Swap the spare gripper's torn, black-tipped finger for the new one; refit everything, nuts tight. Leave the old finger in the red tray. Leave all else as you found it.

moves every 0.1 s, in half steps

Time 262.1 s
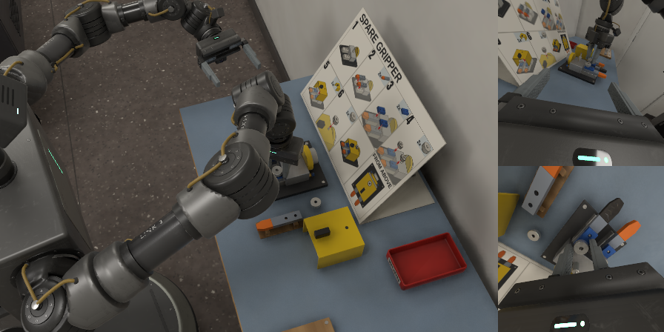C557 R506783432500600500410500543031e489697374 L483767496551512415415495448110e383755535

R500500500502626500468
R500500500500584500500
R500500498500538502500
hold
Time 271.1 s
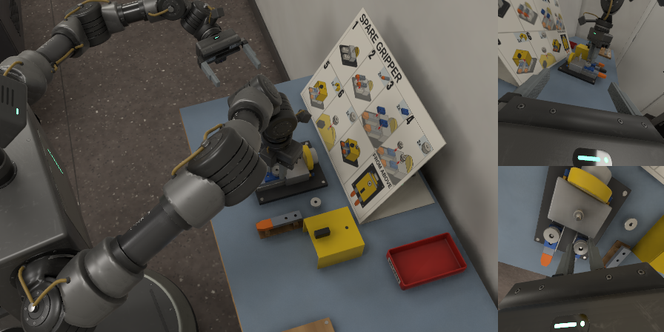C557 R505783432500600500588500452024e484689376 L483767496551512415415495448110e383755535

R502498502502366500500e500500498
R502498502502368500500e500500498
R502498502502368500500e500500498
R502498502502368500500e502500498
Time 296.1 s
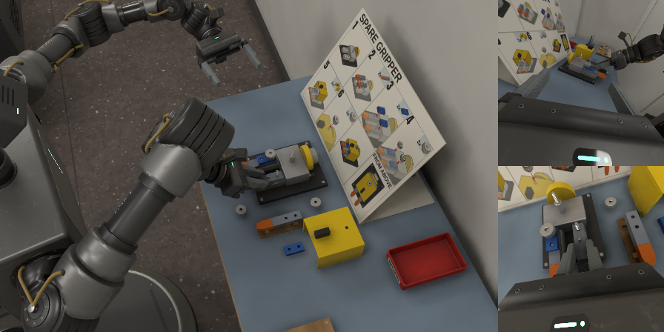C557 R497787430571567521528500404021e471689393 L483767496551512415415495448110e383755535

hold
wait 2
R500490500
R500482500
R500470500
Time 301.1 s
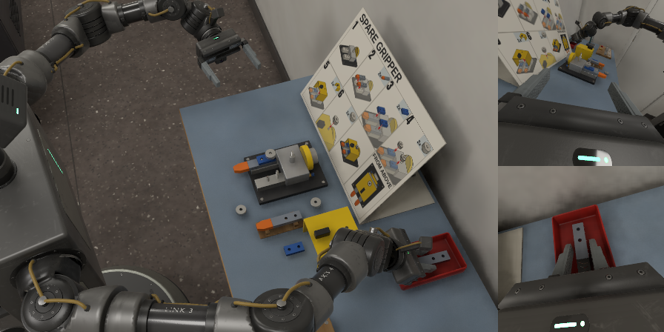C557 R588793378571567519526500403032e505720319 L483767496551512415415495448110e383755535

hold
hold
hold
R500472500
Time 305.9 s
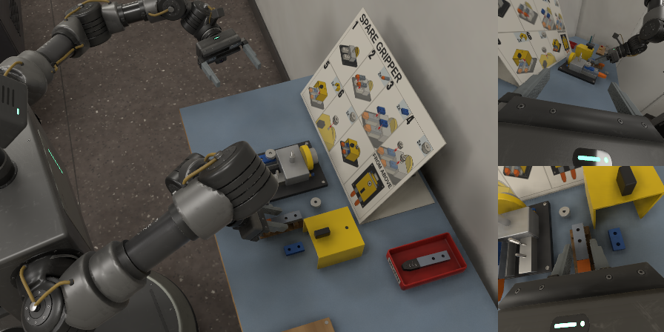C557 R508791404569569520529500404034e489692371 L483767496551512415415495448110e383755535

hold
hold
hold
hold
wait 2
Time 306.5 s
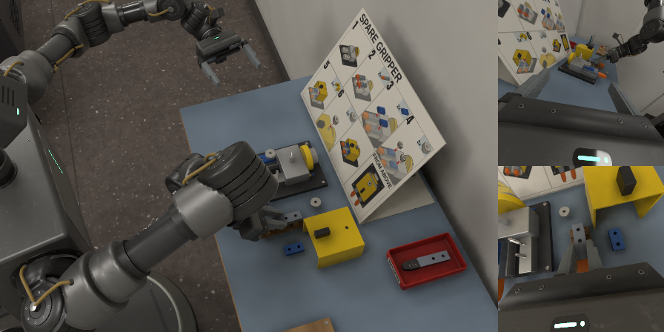C557 R508791404569569520529500404021e489692371 L483767496551512415415495448110e383755535

R500472500
R497442503
R487414530
R474412562e446426515
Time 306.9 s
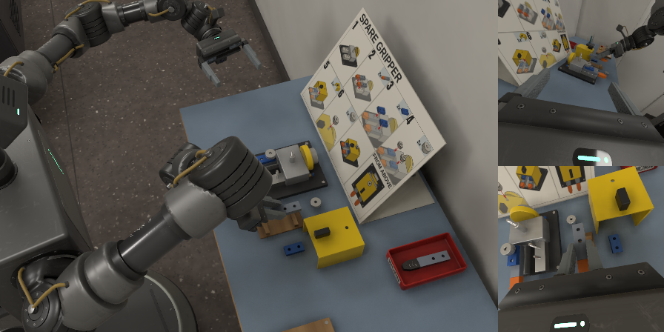C557 R506779407569569520529500404021e486685368 L483767495551512415415495448110e383755535

R462436600e428444560
R454474617e417472593
R460508602e433502592
R472522572
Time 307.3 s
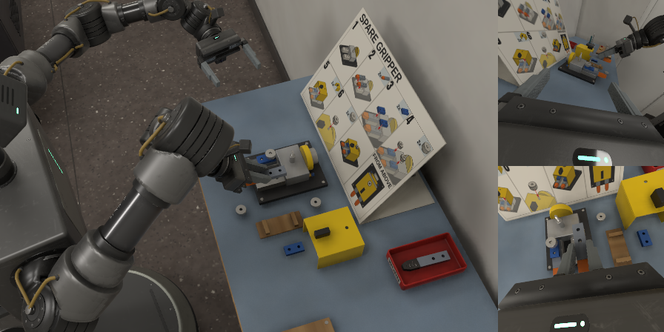C557 R498775427569569520528499404021e472678382 L483767496551512415415495448110e383755535

R487520534502500500500
hold
hold
hold
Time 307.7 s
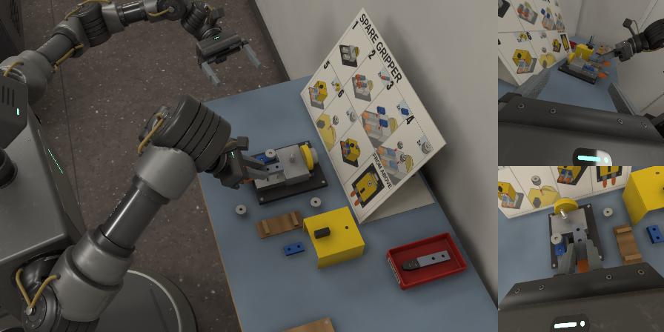C557 R498777430569569520528500404021e470680387 L483767495551512415415495448110e383755535

hold
R500500500
R500502500
R500506500
R500508500
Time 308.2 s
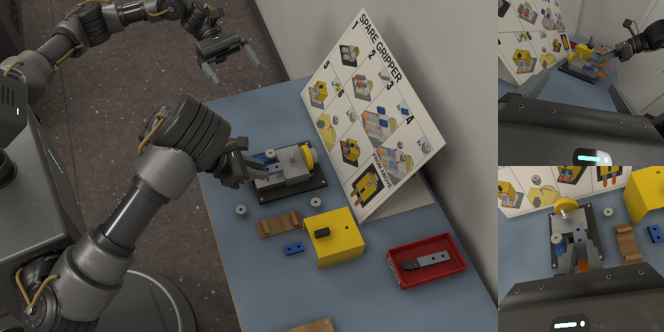C557 R497778430569569520528500404021e470681387 L483767496551512415415495448110e383755535

R500510500
R500512498
R500512498
R500512500
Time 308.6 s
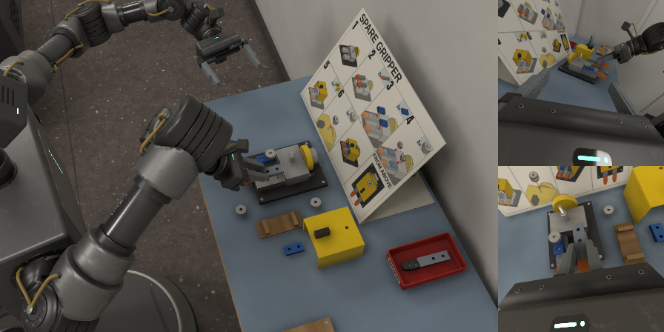C557 R498780430569569520528500404021e471683388 L483767496551512415415495448110e383755535

R500510500
R498510500
R498510500
R500512500
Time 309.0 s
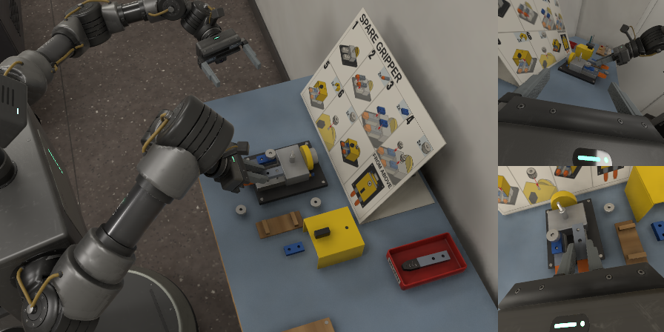C557 R497782430569569520528500404021e471684389 L483767496551512415415495448110e383755535

R500512500
R500510500
R500510500
R500510500
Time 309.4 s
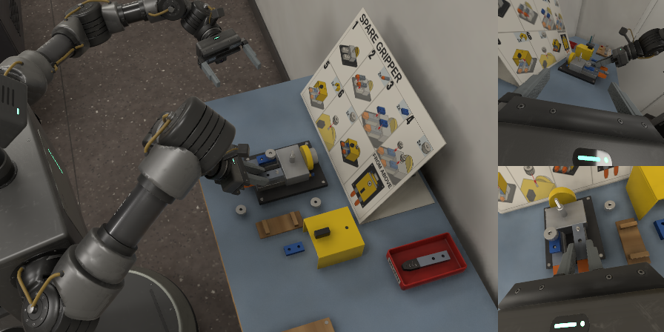C557 R498784430569569520528500404021e472686390 L483767496551512415415495448110e383755535

R500512500
R500510500
R500510500
R500510500
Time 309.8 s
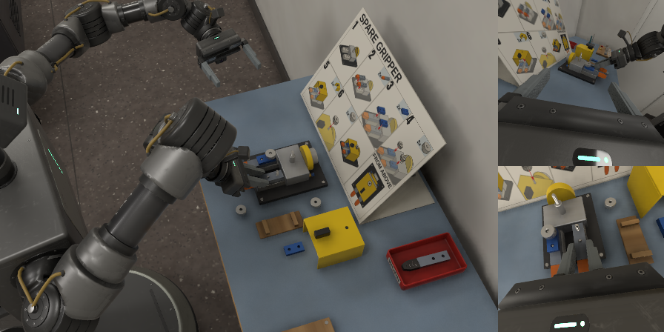C557 R498786430569569520528500404021e472688391 L483767496551512415415495448110e383755535

R500508500
hold
R500504500
hold
hold
R500500500
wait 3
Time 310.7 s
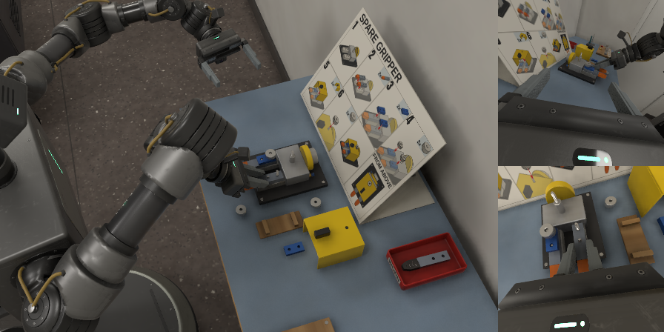C557 R498787430569569520528500404021e472688391 L483767496551512415415495448110e383755535

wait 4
R500500500500500500514
R500500500500500500513
hold
hold
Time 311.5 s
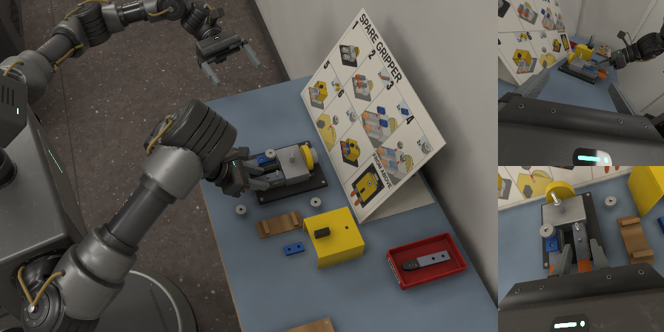C557 R498787430569569520528500404034e472688391 L483767496551512415415495448110e383755535

R500494500
R500472498
R501440496
R504404489
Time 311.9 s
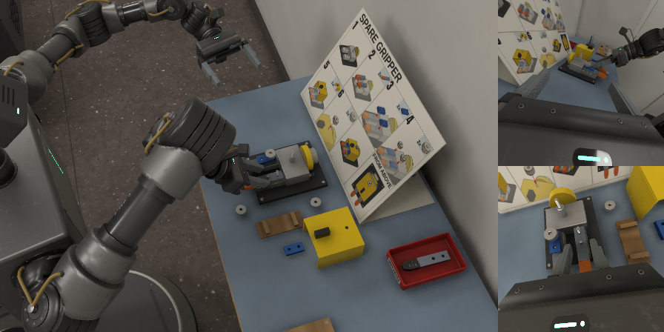C557 R498782430569569520528500404034e472685389 L483767496551512415415495448110e383755535

R510386473
R528404434e509420400
R545442395e531444382
R556476371e550472372
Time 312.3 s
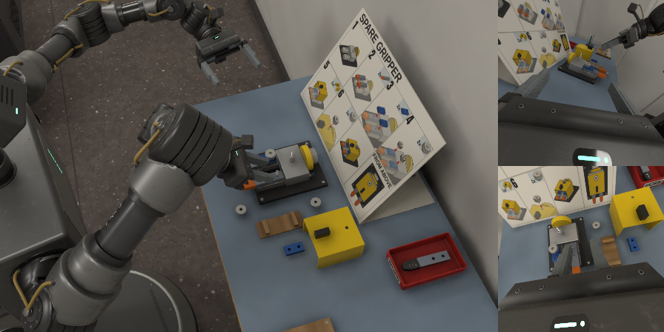C557 R502764419569569520528500404034e473670371 L483767496551512415415495448110e383755535

R560496364e560492364
R560516365e561514366
R553540378e562536382
R534580417e563568446
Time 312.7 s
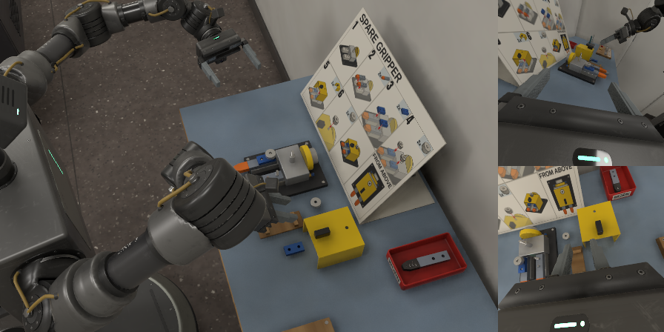C557 R513766394569569521528500404034e485672346 L483767495551512415415495448110e383755535

R520610455e558588506
R507608487
R502580500
R498542500
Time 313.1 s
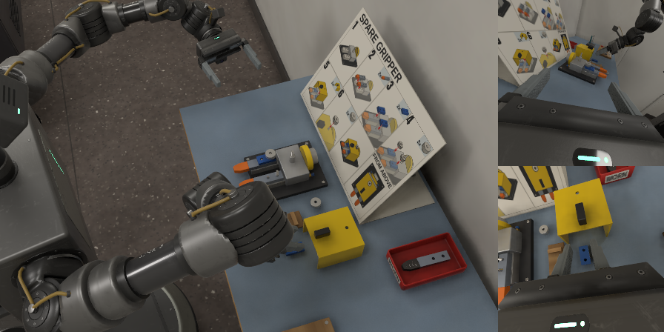C557 R516785389569570520528500404034e494687349 L484767496551512415415495448110e383755535

hold
hold
hold
R500500502
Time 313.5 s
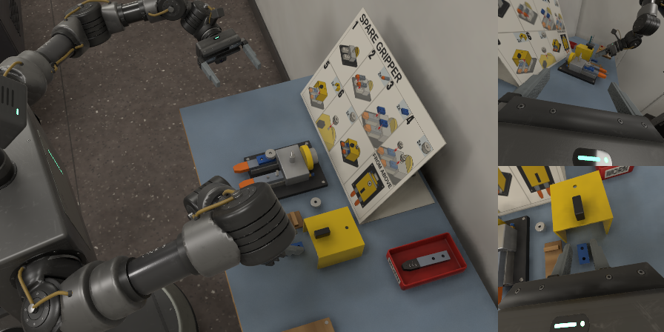C557 R516787388569569520528500404034e495689350 L483767495551512415415495448110e383755535

hold
R500504500
R500518500
R500532502500502500500
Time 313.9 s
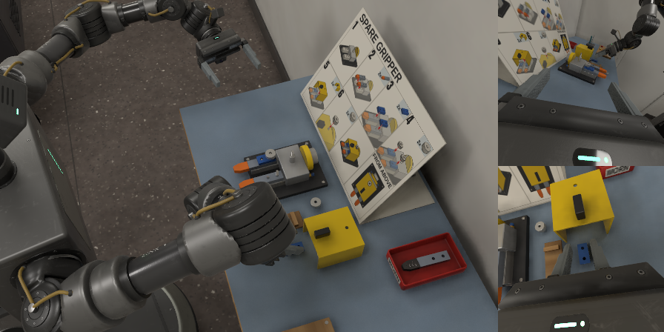C557 R516788388569569520528500404034e495690351 L483767496551512415415495448110e383755535

R500536502
R500530502
R498516500
hold
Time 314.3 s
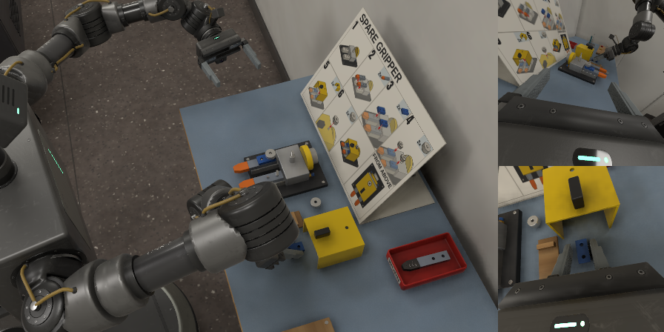C557 R516794389569569519527500404034e497696354 L483767496551512415415495448110e383755535

hold
R500500500500500500466
hold
hold
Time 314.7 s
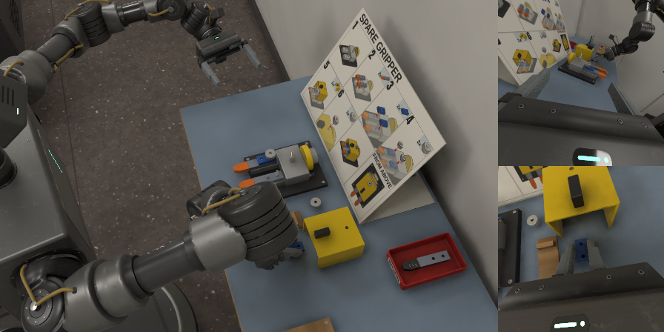C557 R515794389569569520527500404021e497696354 L483767496551512415415495448110e383755535

hold
hold
hold
R500476500
R500448500
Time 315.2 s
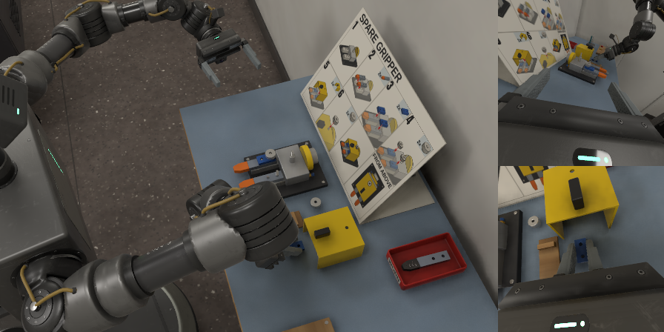C557 R516792389569569520527500404020e496695354 L483767496551512415415495448110e383755535

R498412510
R493396525e458408477
R482412564e450422524
R475446599e450452573
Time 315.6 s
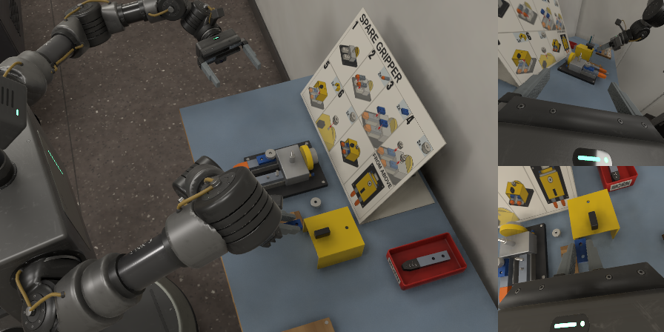C557 R513775396569569520527500404020e489680351 L483766495551512415415495448110e383755535

R469478624e453482604
R470492633500498500500e454500609
R468502630e455512605
R468506620
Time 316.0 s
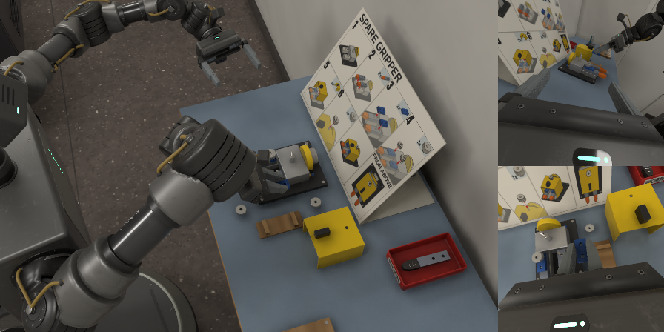C557 R508774421569570520528500404020e480678371 L483767496551512415415495448110e383755535

R474516593
R483522562
R493518531
R498508510
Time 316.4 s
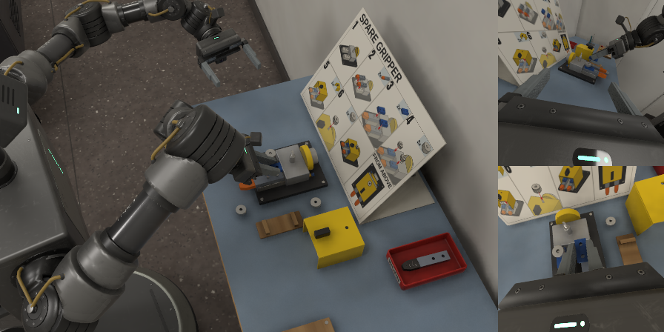C557 R505777432569570520528500404020e476683383 L483767496551512415415495448110e383755535

hold
hold
hold
hold
R500502498
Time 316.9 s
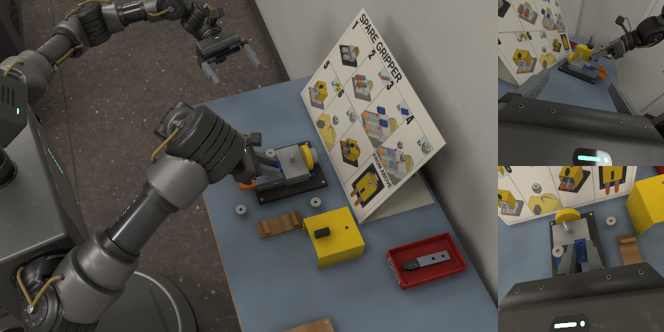C557 R504777432569569520528500404020e476684383 L483767496551512415415495448110e383755535

R500506498
R500510498
R500512500
R500512500
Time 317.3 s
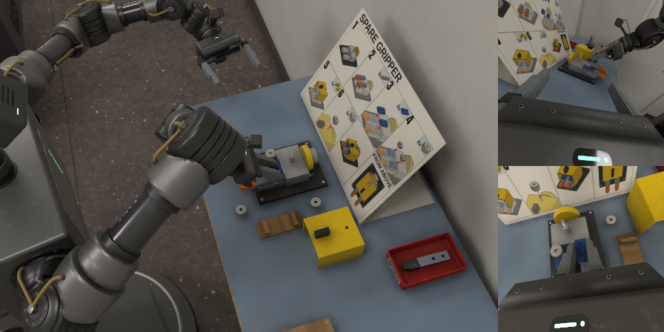C557 R505779432569569520528500404020e476685384 L483767496551512415415495448110e383755535

R498512500
R498512500
R500512500
R500510500
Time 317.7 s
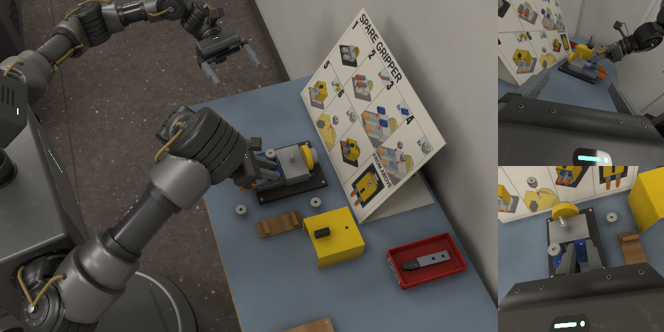C557 R504781432569569520528500404020e477687385 L483767496551512415415495448110e383755535

R500510500
R500512500
R500512500
R500512500
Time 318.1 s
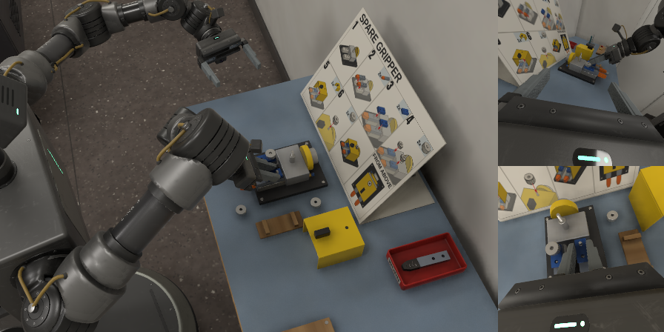C557 R504783432569569520528500404020e477688385 L483767496551512415415495448110e383755535

R500510500
hold
hold
hold
R500500500
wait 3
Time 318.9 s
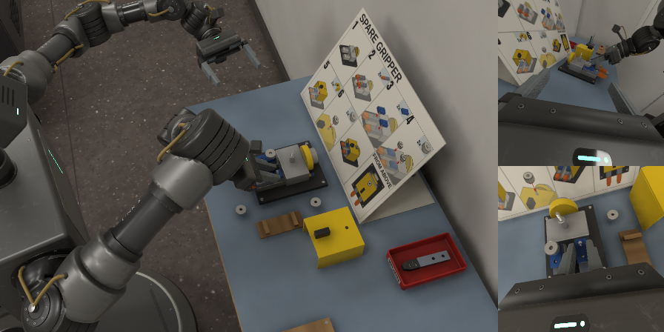C557 R504784432569569520528500404020e477689386 L483767496551512415415495448110e383755535

R500500500500500500515
R500500500500500500513
hold
hold
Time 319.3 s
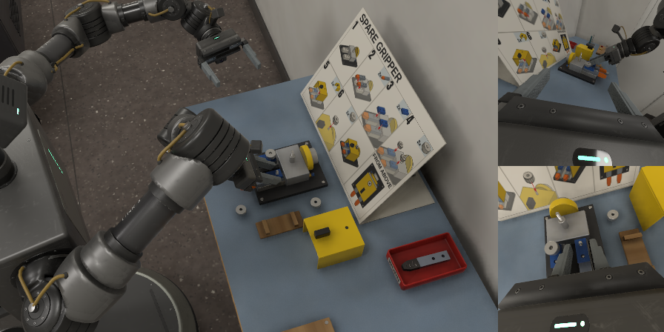C557 R505784432569569520528500404033e477689386 L483767496551512415415495448110e383755535

R500492500
R498474498
R493454494498492508500
R479444483491474523500
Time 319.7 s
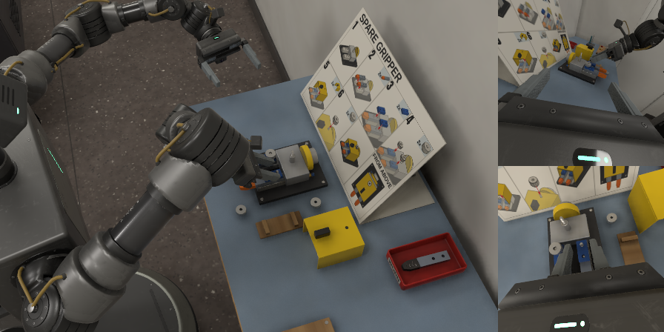C557 R503778432566572522531500405033e477686383 L483767496551512415415495448110e383755535

R467446474484456535500
R456462466479442542500
R451482463474436544504
R449498460468436542500e530496408
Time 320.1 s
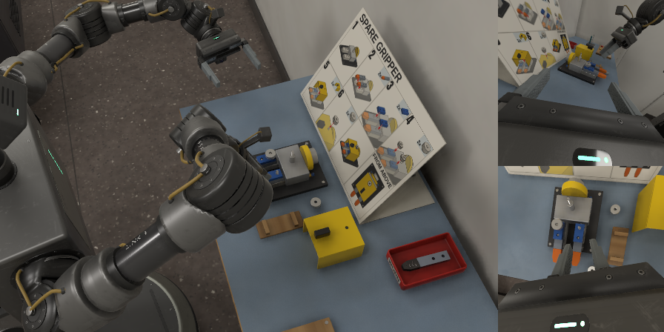C557 R495772425536589528563499423035e486678358 L483767495551512415415495448110e383755535

R447506460463436539500e516498446
R448514456458436536497e506500481
R452528455458440532500e502508511
R460554457460446526500
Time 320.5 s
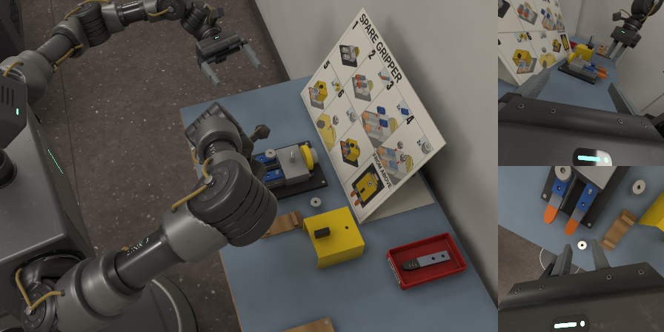C557 R486776417506599511589499454034e488678353 L483767496551512415415495448110e383755535

R471570465468458518500
R484572480480476508500
R495554493
R498530498
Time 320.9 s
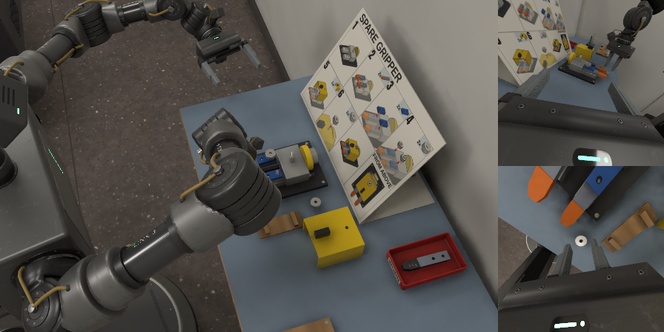C557 R483788413500600500595500468034e490685360 L483767496551512415415495448110e383755535

hold
hold
hold
R502516500
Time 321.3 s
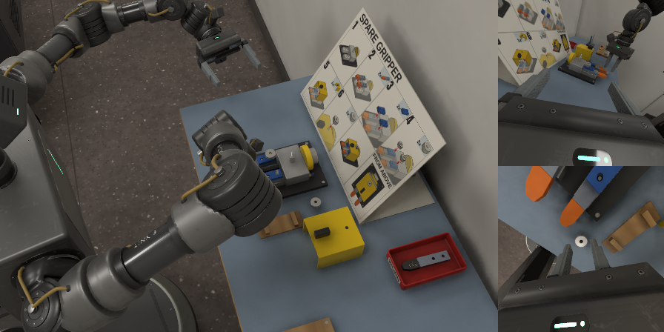C557 R483788413500600500595500468034e490686360 L483767496551512415415495448110e383755535

R502532500
R500540500
R500534500
R500520500
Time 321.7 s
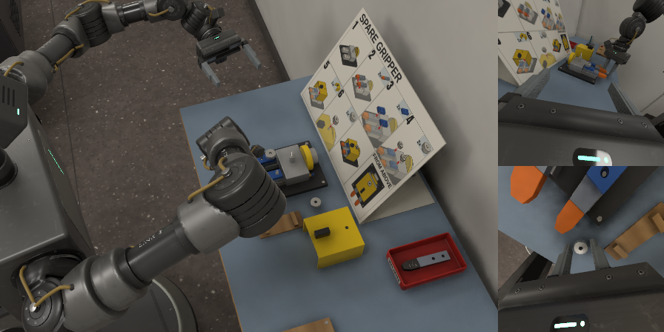C557 R483795413500600500595500468034e492690362 L483767496551512415415495448110e383755535

hold
hold
R500500500500500500465
hold
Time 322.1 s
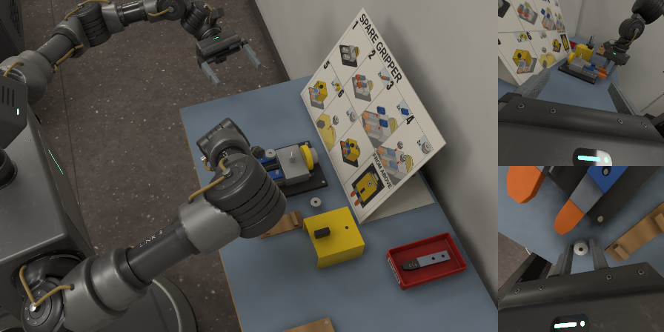C557 R483796413500600500595500468025e492691362 L483767496551512415415495448110e383755535

hold
hold
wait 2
R500474500
R502444502500498500500
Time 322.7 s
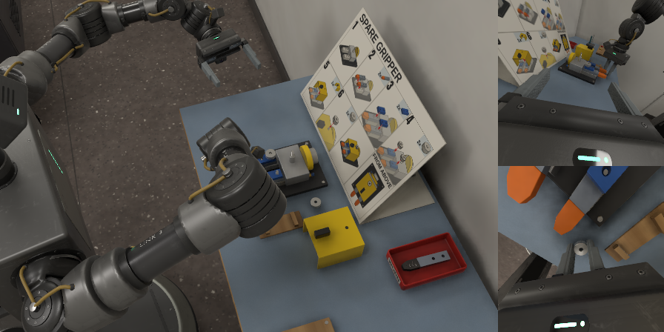C557 R483795413500600500595500468023e492690362 L483767496551512415415495448110e383755535

R509410508500482500500e473434482
R519396514500460500500e462426486
R536414530500428500500e460440504
R550448543500400502500e466466527
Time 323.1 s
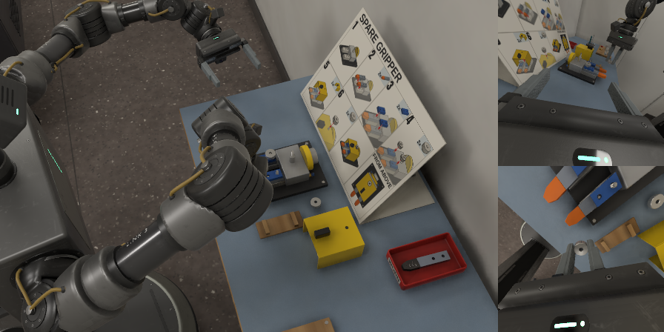C557 R487777416500600500600500491023e486678360 L483767495551512415415495448110e383755535

R560478552500382500500e474490546
R564492553500378500500e485510550
R563504550500380498500e495530550
R559508547500386498500e502540549
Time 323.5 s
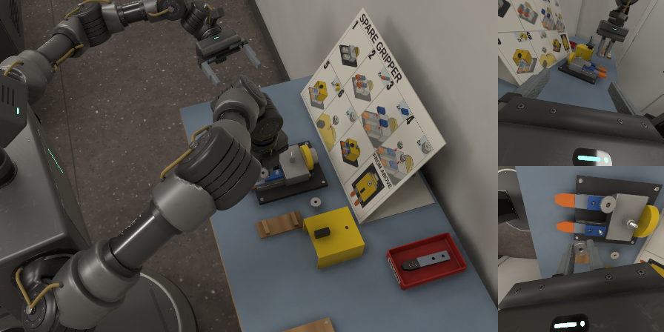C557 R499774426499600500577501564023e482679369 L483767496551512415415495448110e383755535

R547518539500406498500e501538543
R533522528500432500500
R516518514500464500500
hold
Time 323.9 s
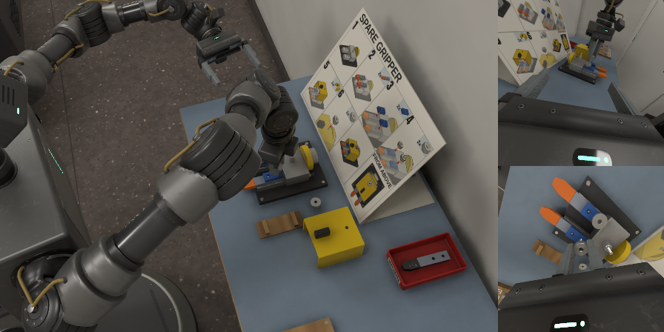C557 R506778432499600500538501593023e482685376 L483767496551512415415495448110e383755535

hold
hold
hold
R500500500
R498502500
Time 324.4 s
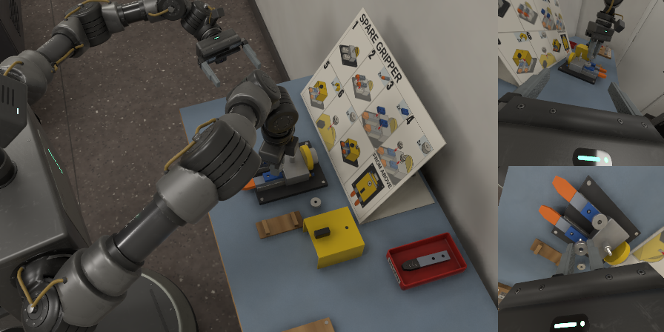C557 R506778432500600500537500593023e482685376 L483767496551512415415495448110e383755535

R498504500
R498508500
R498510500
R498510500
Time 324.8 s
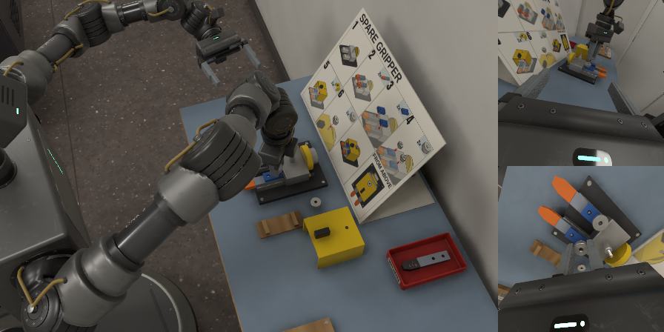C557 R505780432500600500537500593023e482686376 L483767496551512415415495448110e383755535

R500510500
R500508498
R500510498
R500510500
